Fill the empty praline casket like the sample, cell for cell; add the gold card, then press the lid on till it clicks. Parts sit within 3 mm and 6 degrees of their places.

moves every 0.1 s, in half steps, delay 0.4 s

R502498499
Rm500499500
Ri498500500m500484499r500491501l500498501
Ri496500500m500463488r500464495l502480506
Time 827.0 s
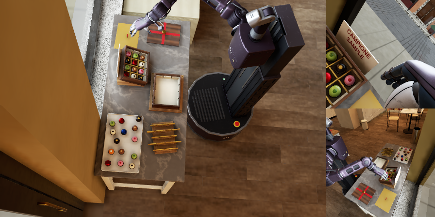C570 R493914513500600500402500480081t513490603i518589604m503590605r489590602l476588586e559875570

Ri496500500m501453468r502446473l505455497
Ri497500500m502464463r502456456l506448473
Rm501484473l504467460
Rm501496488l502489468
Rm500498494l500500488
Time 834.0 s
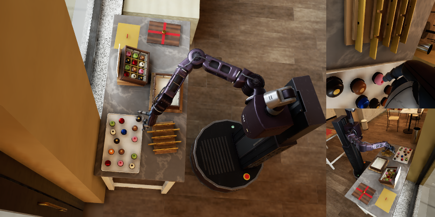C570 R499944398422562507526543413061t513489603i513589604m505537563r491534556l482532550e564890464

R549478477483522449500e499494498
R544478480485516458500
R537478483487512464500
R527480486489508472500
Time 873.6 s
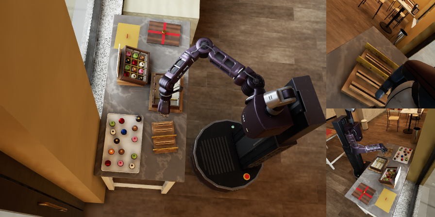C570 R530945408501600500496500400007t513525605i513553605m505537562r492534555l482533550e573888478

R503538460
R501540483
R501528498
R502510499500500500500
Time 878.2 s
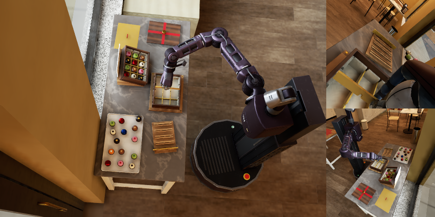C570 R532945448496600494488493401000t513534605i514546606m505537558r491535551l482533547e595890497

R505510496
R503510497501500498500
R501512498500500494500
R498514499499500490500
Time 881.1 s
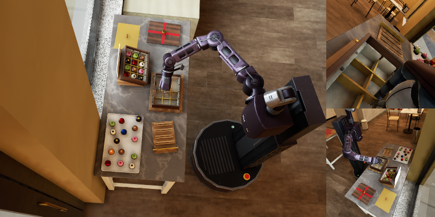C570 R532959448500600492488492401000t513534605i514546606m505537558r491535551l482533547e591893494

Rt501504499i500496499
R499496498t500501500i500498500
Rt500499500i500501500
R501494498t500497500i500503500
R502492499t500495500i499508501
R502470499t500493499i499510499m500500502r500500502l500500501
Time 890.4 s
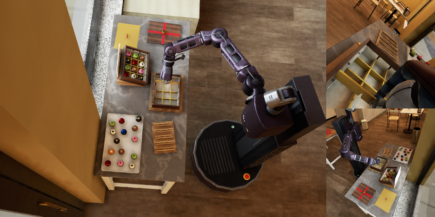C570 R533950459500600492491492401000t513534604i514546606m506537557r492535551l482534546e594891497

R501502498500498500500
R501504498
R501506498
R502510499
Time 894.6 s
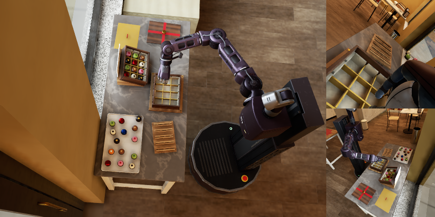C570 R527942455501600492491492401006t513526605i513553605m506537562r492534555l482533550e589889492

B534517501
B521511501
hold
hold
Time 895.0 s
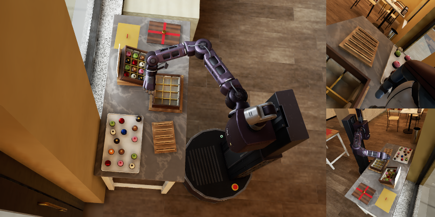C570 R508942438501600492492493401006t513526605i513553605m506537562r492534555l482533550e570889477

hold
hold
hold
hold
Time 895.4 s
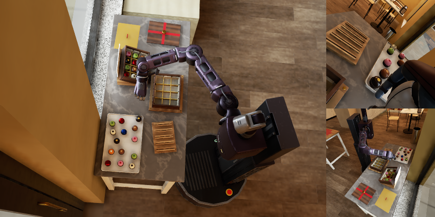C570 R499942431502600492492493401006t513526605i513553605m506537562r492534555l482533550e562889470

hold
hold
R498498488499508496500t500491500i500509500
R493500477498518492500t500489500i500510500
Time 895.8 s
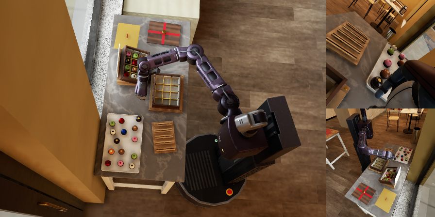C570 R500942432501600492492492401006t513526605i513553605m506537562r492534555l482533550e562889470

R490500467498526486500t500491500
R491502463497532484500
R489502457495536483500
R491502457495536483500
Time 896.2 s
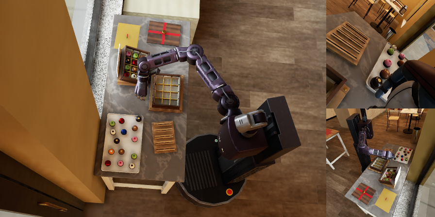C570 R499942431502600492490492401008t513525605i513554605m506537562r492534555l482533550e562889470

R489502457495536483500
R489502457495534485500
R489502457495534485500
R489502457495534485500
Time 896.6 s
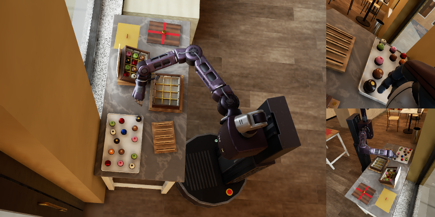C570 R498942424510599489470492405021t513516605i513563605m506537562r492534555l482533550e560890469

R490502459495536483500
R490506459495534483500
R494520466496528487500
R496534474497522490500
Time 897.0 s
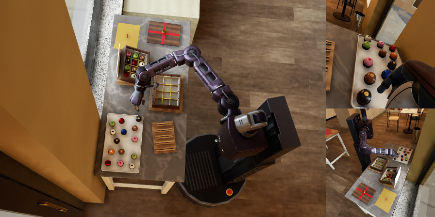C570 R495943416518597482447494415021t512516605i513563605m506537562r492534555l482533550e558890467

R497546484e487504491
R500542492499506498500e489510491
R499528498e494508495
hold
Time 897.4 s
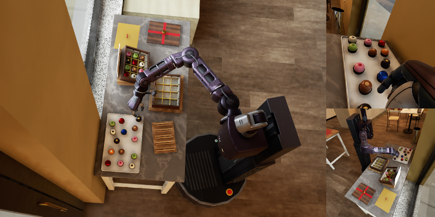C570 R493944408524594474429498429021t512516605i513563605m506537562r492534555l482533550e556890466

hold
hold
hold
hold
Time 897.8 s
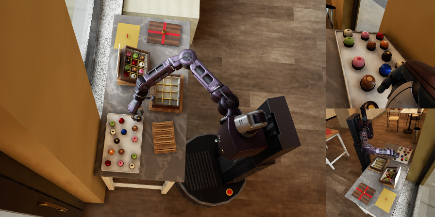C570 R493953407525593472425500434021t512516605i513563605m506537562r492534555l482533550e554892464

R504510499
R504522499t500507500i500495500
R504528499
R501524498i500495500
R501514498t500505500i500495500
R502506499t500501500i500498500
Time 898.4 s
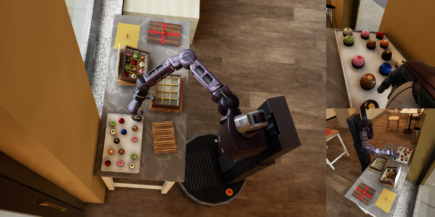C570 R493953407525593472425500434021t512516605i513563605m506537562r492534555l482533550e554892464

Rt500505499i500495499m500500499r500500499l500500499
Rm500500497r500500498l500501498
Rt500506499i500493499r500500497l501500498
Rm500500497l501501498
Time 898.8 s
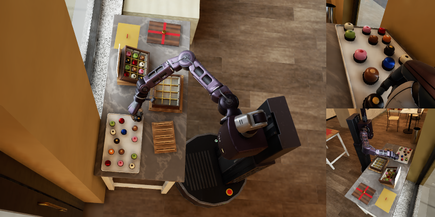C570 R493958406525593472425500434014t513521605i513559606m506537562r492534555l482533550e553894464

Ri501494499r500500498
Rr500501498l500501499
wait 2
R501472498
R502442499
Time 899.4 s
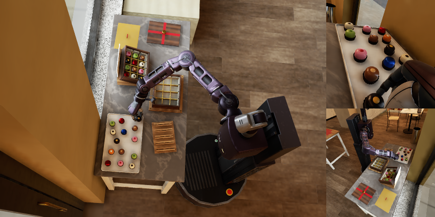C570 R493958407525593472425500434012t513522605i512557606m506537558r492534552l482534547e553894464

R509418503
R524418510
R556440525
R583470540
R600490549
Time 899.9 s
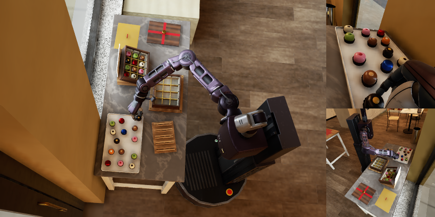C570 R493953407525593472425500434012t512522605i513557606m506537558r492535551l482534547e554892464

R605496552
R605500552
R607500551
R605500552499498498500
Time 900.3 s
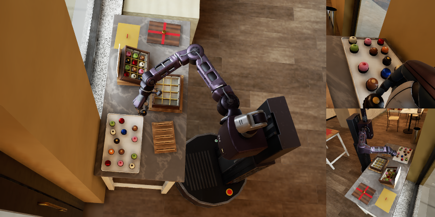C570 R502942411524593472425500434012t512522605i513557606m506537558r492535551l482534547e565889471

R603502551
R588512544
R569524534
R539538520
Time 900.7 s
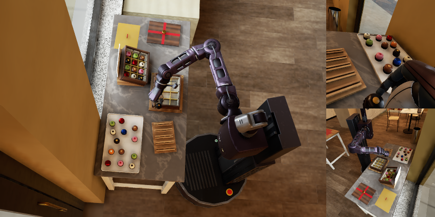C570 R522941422524593472425500434012t512522605i513557606m506537558r492535551l482534547e586888479

R517542507
R502532499
hold
hold
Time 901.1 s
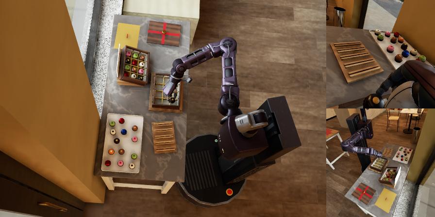C570 R539943430524593472425499434012t512522605i513557606m506537558r492535551l482534547e606886480

hold
R499518498
R499538498
R499544498
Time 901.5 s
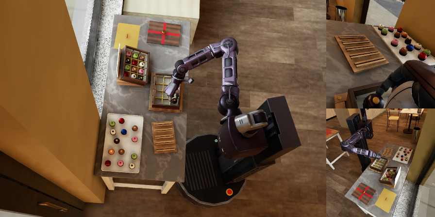C570 R542950432525593472426500433012t512522605i513557606m506537558r492535551l482534547e606886480

R499534498t500504499i500496499m500500499
R499518498t500501500i500499500m500500499
Rt500499500i500501500m500500501
Rt499496500i500503500m500500501
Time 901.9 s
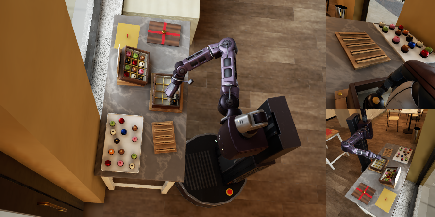C570 R542954432525593472426500433012t512522605i513557606m506537558r492535551l482534547e605887480

Rt499495500i500504500
hold
hold
Rt499495500i500502500
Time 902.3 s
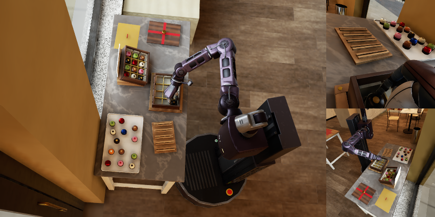C570 R542957432525593472425500433013t513522605i513559606m506537558r492535551l482534547e602887480

Rt498494501
Rt498493501
Rt498492501i500502500
Rt498492500i500503500
Rt498491500
hold
R502498499t498491500i500504500
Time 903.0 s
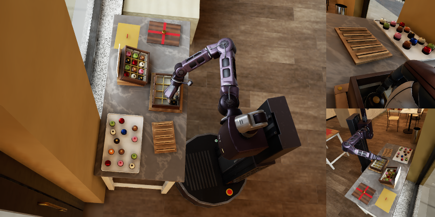C570 R542957432525593472425500433015t513521605i513560606m506537558r492535551l482534547e602887480

R500496500
R499492498t498489500i500506500m500500502r500500502l500500501
R499490498m500500503
R499482498i499505500
R501470498t500496500i500502500m499500502r500499503l500499503
R496454493t500497500i500502500
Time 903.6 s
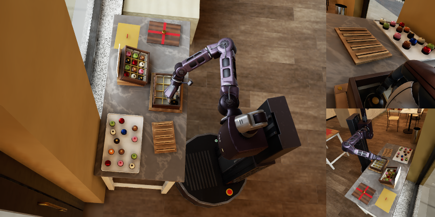C570 R542957432525593472425500433018t513518604i513561605m506537558r492535551l482534547e603887480

R485438484t501505500i500498500
R464442465502498501500t501507500i500495500m500500499r500500499l501500499
R442466440503496503500t501504500i500498500m500500501r500501500l501500500
R428490421503496503500t501504500i500496500m501500500l500500499
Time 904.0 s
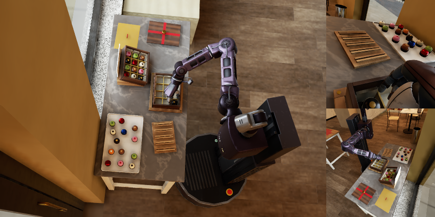C570 R542953432525593472425500433027t511511604i513565605m505537562r492534554l482533549e604887480

R420500413504496505500t501499500i500501500m500500501r500500501l500500501
R419500411506496505500t500499500
R422498413506498505500i500502500
R422498413504498505500
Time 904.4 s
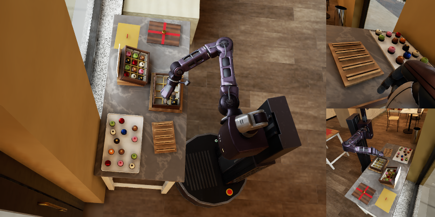C570 R534944424524593474427500432020t512516604i513562605m505536562r492534555l482533550e599886480

R422500415504498505500
R420500415504496505500e397508447
R420500413504496507500e401500440
R420500415504496507500e407498434
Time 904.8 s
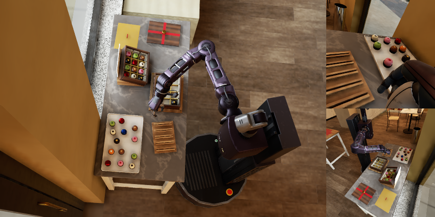C570 R518944408523595478428501430021t513516604i513563605m505536562r492534556l482533550e577889476

R422500415506496507500e414504428
R430508425
R445524441504498505500
R466540464
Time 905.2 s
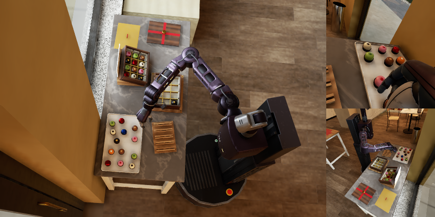C570 R503944392520596480430500428022t512516604i513563605m505536562r492534556l482533550e557891466

R485548484
R497538497
hold
R502506499
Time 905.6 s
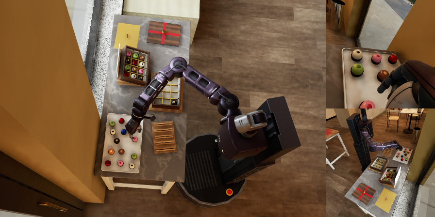C570 R490947378519597484432501427022t512516604i513563605m505536562r492534556l482533550e542892453

hold
hold
hold
hold
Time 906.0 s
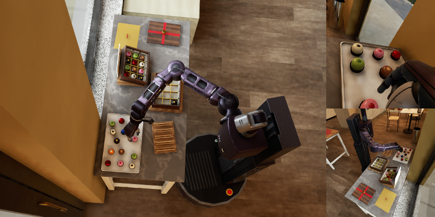C570 R489953377518597484432500427022t512516604i513563605m505536562r492534556l482533550e540896450

R504498501
hold
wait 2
R501510498
R501522498t500505500i500496500
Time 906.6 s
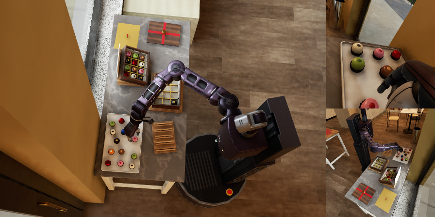C570 R489953377518597484432500427022t512516604i513563605m505536562r492534556l482533550e540896450

R504528499
R504524499i500496500
Rt500504500i500496500
R501504498i500496500
Rt500499500i500499500
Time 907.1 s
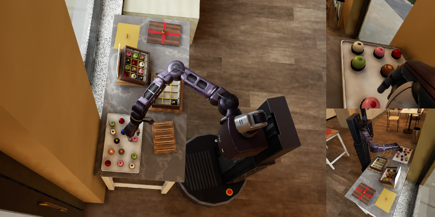C570 R489955377518597484432500427021t512516604i513562605m505536562r492534556l482533550e540897450

Rt500503499i500496499m500500499r500500499l500500499
Rm500500498r500500498l500500498
R502500499t500505499i500496499m500500497r500500497
Rm500500497l500500498
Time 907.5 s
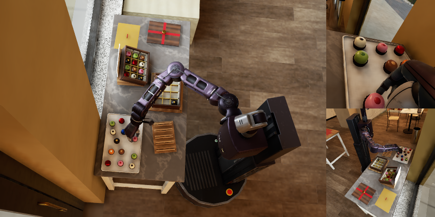C570 R489958377518597484432500427014t513520604i513558606m505536562r492534556l482533550e540898449

Rr500500498l500500498
Rm500500498r500501498
Rl500501499
R502494499
R502470499
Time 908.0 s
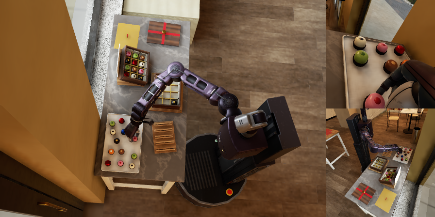C570 R489958377518597484432500427013t513521604i513558605m505536559r492534553l482533548e540898449

R502440499
R511418509e510458520
R524418524
R547442551
R567472576
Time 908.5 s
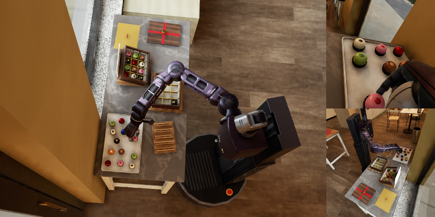C570 R489955378518597484432500427013t512521604i513558605m505536557r492535551l482534546e540898450

R578492592
R583498594
R582500592
R581500595
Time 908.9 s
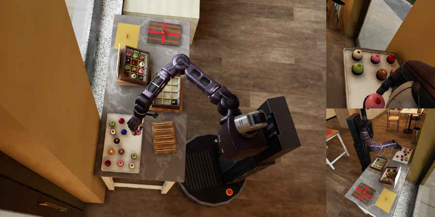C570 R495942384517597484432500427013t512521604i513558605m505536557r492535551l482534546e545890456

R581500595
R581500595
R580500593
R579500595
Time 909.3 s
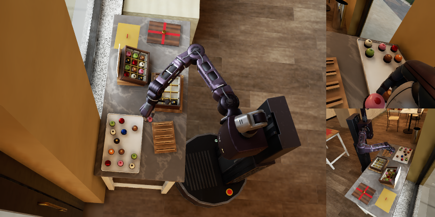C570 R510942403517597483432500427013t512521604i513558605m505536557r492535551l482534546e563890470

R580500593e617496513
R578502594e612502504
R570510581e595504497
R556522567e570502496
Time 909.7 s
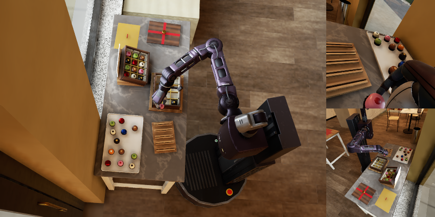C570 R526941421517597483432499427013t512521604i513558605m505536557r492535551l482534546e586887479

R532538538501500498500
R513544517
R501534504
hold
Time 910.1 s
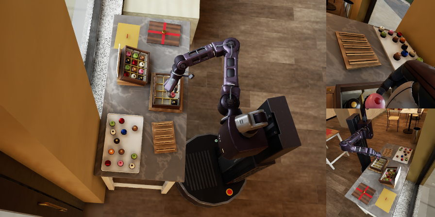C570 R540943438517597483432499427013t512521604i513558605m505536557r492535551l482534546e608886479

hold
hold
hold
hold
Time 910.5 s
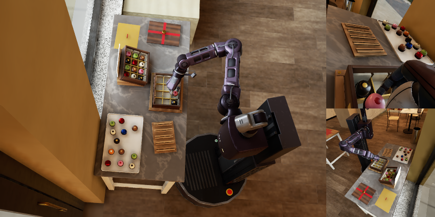C570 R543950442518597483432500427013t512521604i513558605m505536557r492535551l482534546e611887479

R497500497
R496500495
hold
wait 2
R500512500
